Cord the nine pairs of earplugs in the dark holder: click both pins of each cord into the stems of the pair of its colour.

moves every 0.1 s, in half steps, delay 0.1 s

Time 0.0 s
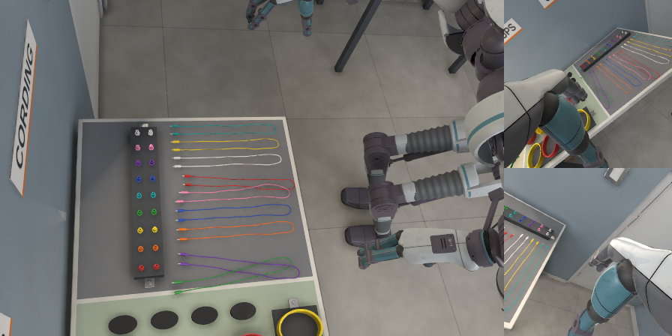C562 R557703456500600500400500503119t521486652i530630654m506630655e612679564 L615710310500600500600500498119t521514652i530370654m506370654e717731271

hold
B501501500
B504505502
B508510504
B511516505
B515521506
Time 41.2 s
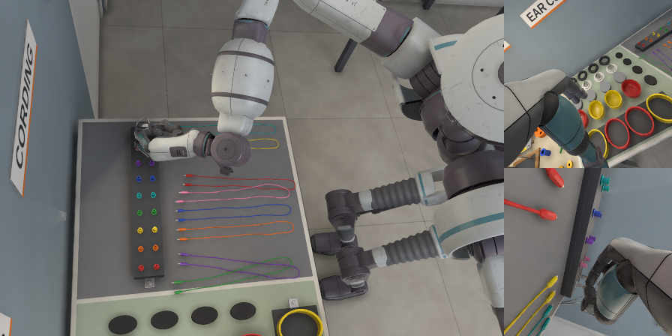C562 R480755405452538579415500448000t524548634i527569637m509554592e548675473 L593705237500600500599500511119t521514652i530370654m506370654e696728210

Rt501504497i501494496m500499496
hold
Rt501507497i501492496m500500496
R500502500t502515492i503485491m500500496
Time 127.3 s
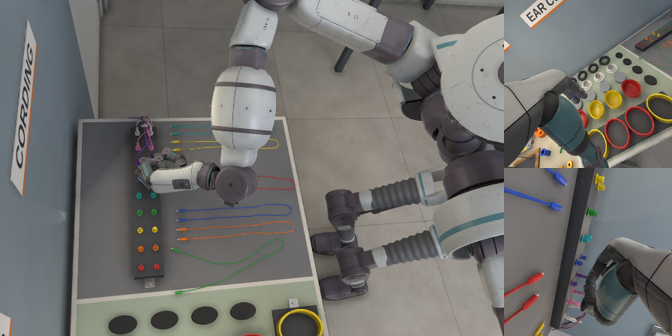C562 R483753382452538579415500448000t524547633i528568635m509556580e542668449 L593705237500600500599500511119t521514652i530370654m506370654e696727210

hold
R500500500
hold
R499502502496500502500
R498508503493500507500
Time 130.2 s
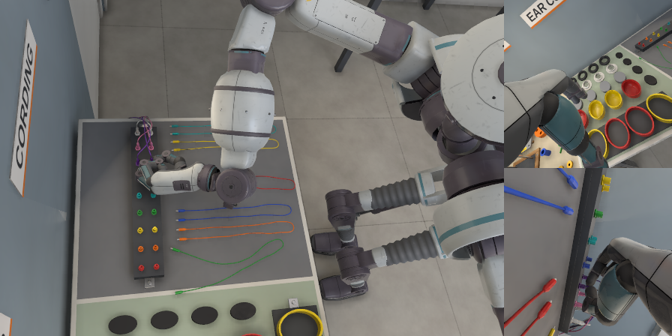C562 R483757383451539578415496448000t522547633i527570636m509556579e542671449 L593705237500600500599500511119t521514652i530370654m506370654e696727210

R508472488498502499500t501495500m500499506
R513462480491510496500m500500507
R517462475482522491500t502499500i500502499m500500507
R519476475471536486500m500500507
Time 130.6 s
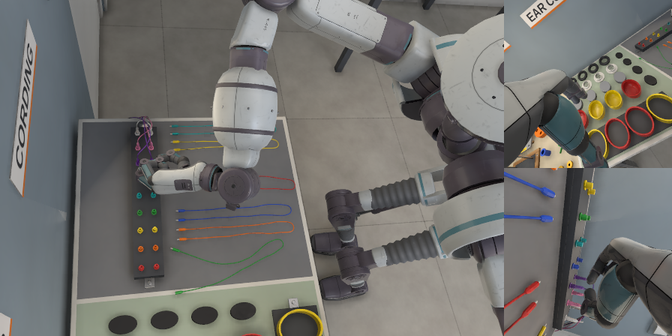C562 R486750379458546578411495455002t523542633i527574636m509555585e542669448 L593705237500600500599500511119t521514652i530370654m506370654e696727210

R519492475461546483500m500499506e494514487
R521500476452554485500m500499505e496508488
R523500477447558489500e501490488
R526500476443560495500i500499500m500500502e502488497
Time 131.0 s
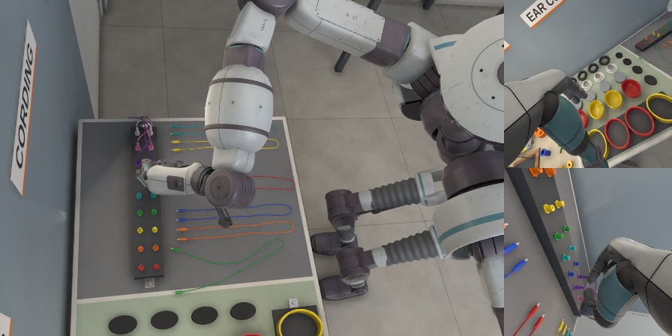C562 R492751374491573568400496491002t524543633i527575635m509554592e541670446 L592705237500600500599500511119t521514652i530370654m506370654e696727210

R527500477442562500500e504486508
R529502478442560507500e505492518
R531504480445560514500e506492523
R532504478448560520500e503506521
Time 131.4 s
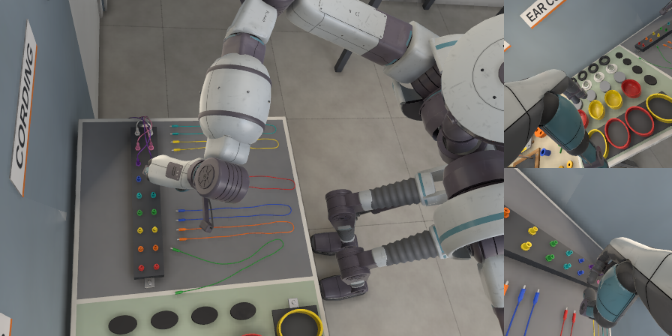C562 R499752367509594532407497535001t524543633i527574635m509554593e542668449 L593705237500600500599500511119t521514652i530370654m506370654e696727210

R534504475450562524500e499524523
R536512476454562529500e496536521
R536512476458560534500e498512503
R536516476463556538500e498494482
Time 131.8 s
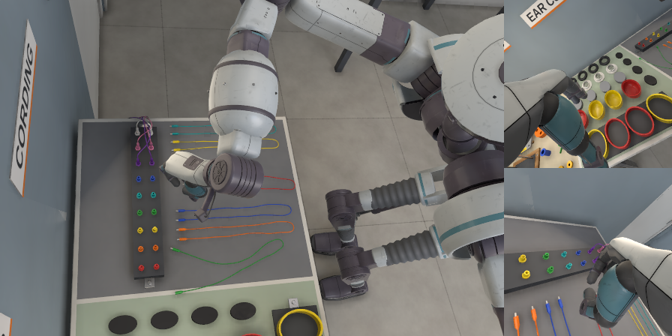C562 R506754360490599493435499576001t524543633i527574635m509554593e542672452 L592705237500600500599500511119t521514652i530370654m506370654e697727210

R534514475470552538500e497482462
R527518477478546533500e495482446
R521518480484538528500e497476440
R515526488489526519500e498480448
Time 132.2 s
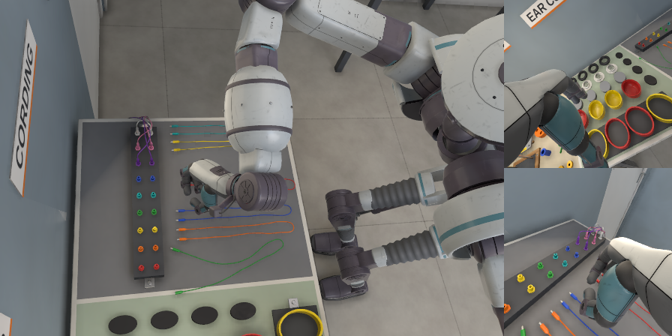C562 R510757355467593485459500591001t524543633i527574635m509554593e541668443 L593705237500600500599500511119t521514652i530370654m506370654e696727210

R509524494494516513500e500486461
R504518498
hold
hold
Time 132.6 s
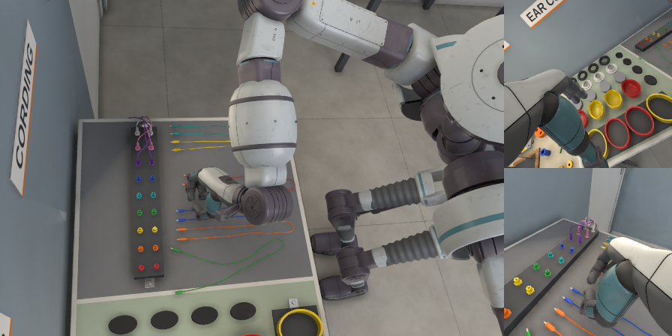C562 R511761355460591485465500594001t524543633i527574635m509554593e541667438 L592705237500600500599500511119t521514652i530370654m506370654e696727210

hold
R491502496
R480504494500502500500
R474510492
R474516492500502500500
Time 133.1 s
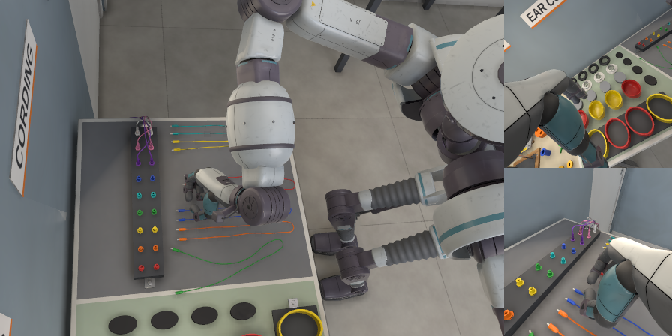C562 R508761354460591485466500594001t524543633i527574635m509554593e541668437 L593705237500600500599500511119t521514652i530370654m506370654e696727210

R482522495
R491526499
R497524501
R500518500t500501500i500499500
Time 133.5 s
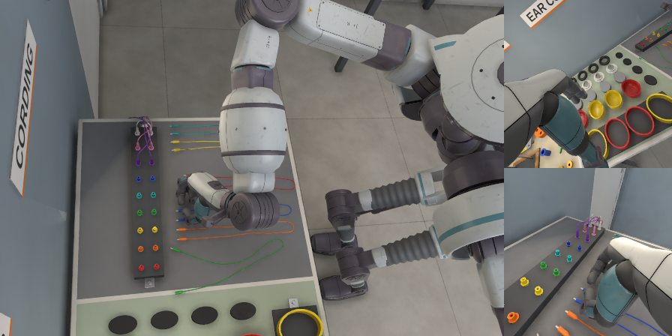C562 R505766353460591486467500594001t524543633i527574635m509554593e540671435 L592705237500600500599500511119t521514652i530370654m506370654e696727210

R500510500t500504500i500495500
R500506500
Rt500504500i501495500
Rt500498500i501495500
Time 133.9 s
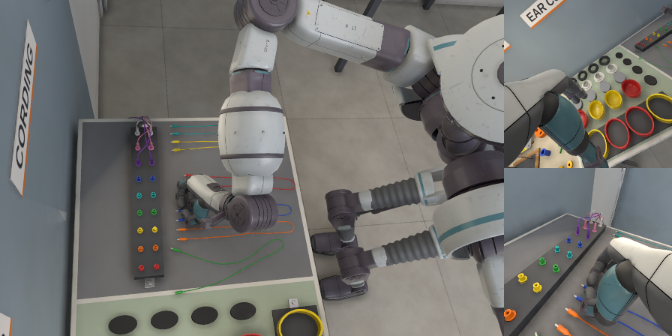C562 R505768353460591486467500594000t524546633i527570635m509554593e540672435 L593705237500600500599500511119t521514652i530370654m506370654e696727210

Rt500498501i500499500
Rt500500499i500499499m500500498
Rt500503500i500499499m500499496
Rt500503499
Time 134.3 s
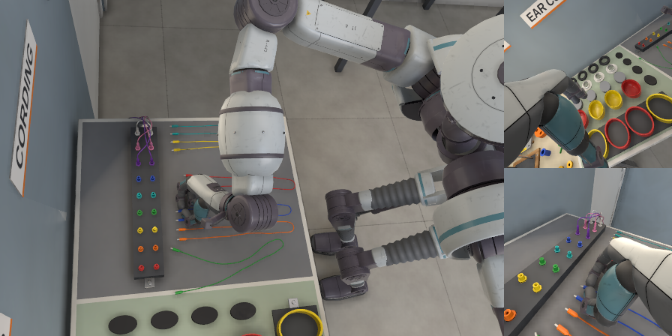C562 R505768353460591486467500594000t524545632i528568635m509554592e540672435 L593705237500600500599500511119t521514652i530370654m506370654e696727210

Rt500502500m500500496
Rt500502499i500497499m500500496
R500492500t500503499m500500496
R500480500m500500496
